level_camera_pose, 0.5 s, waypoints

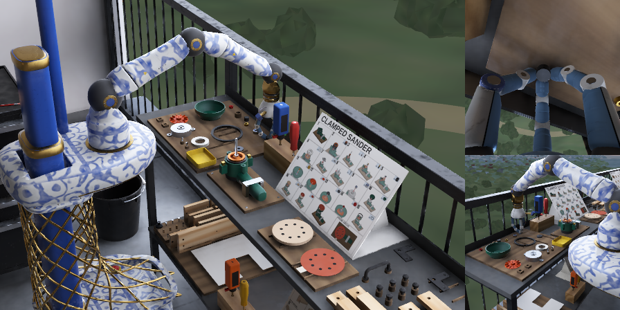R 141 1272 2335, 0 100 -1, -48 1 88, 11, tips 0 -17 146, 16 10 146, -5 2 145. Base. Camera 1298, 0 50 86, 100 0 0
R535818834500600499452501588011t500500500i500500500m500500500 B500500500

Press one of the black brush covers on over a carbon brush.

R534812830500600500452499588000t500503499i496497499m502499499
